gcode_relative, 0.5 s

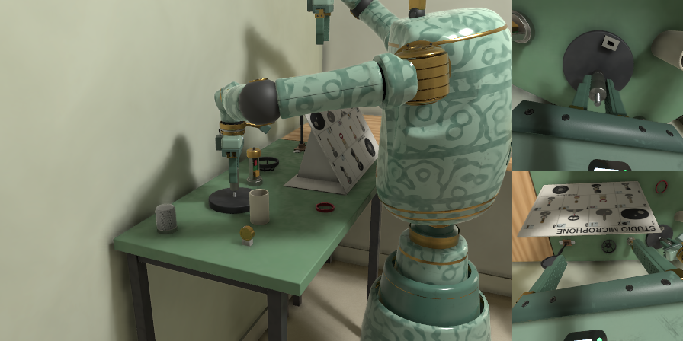R 334 -240 410, 0 0 -100, 0 100 0, 110. L 525 77 78, 2 0 -100, -19 98 0, 23. Base. Camera 124 1265 528, 26 -91 -33, -96 -26 -3

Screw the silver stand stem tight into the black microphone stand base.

T2 G91 G1 X-0.3 Y-0.5 Z-10.0 A0.0 B0.0 C0.0 S16.7
